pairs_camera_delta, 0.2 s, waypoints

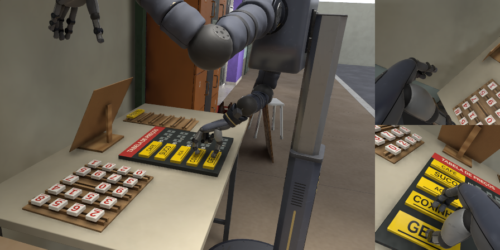R 65 99 1120, -21 97 13, -95 -24 22, 43, tips 14 18 124, 24 75 126, 6 76 126, -10 40 62, -22 40 56. L -267 -224 786, -6 95 32, 89 19 -41, 96, tips 15 12 123, 21 -106 124, 4 -106 125, -13 -107 122, -28 -104 102. Base. Camera 1344, 6 -95 -32

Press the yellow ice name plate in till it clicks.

R: position x=+0 y=+15 z=+7 rotation rx=+0.2 ry=+0.1 rz=-0.1 grip=-1 thumb thumb_x=+1 thumb_y=+0 thumb_z=+0 index index_x=+0 index_y=-1 index_z=+0 middle middle_x=+0 middle_y=+0 middle_z=+0 ring ring_x=+0 ring_y=+0 ring_z=+2 little little_x=+1 little_y=-1 little_z=+2 | L: position x=+0 y=+0 z=+0 | base forward=+0 left=+0 turn_left=+0.0
